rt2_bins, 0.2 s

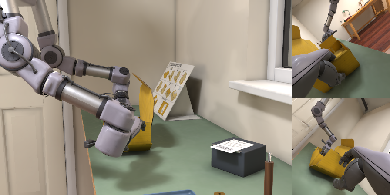R 393 -193 879, 20 70 -69, 18 66 72, 47, tips 15 16 124, 23 78 125, 5 78 125, -14 78 122, -35 78 109. L 367 145 823, 0 -24 -97, 0 97 -24, 3, tips 15 -42 122, 22 -60 125, 5 -60 125, -12 -59 121, -31 -61 109. Base. Camera 366 -1242 1180, 8 98 -16, 100 -9 -1

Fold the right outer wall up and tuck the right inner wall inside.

0 127 152 125 124 129 146 130 128 128 128 128 128 128 128 128 128 128 128 128 128 128 128 128 128 128 128 128 128 255 128 128 128 128 128 128 128 128 128 128 128 128 128 127 129 128 128 128
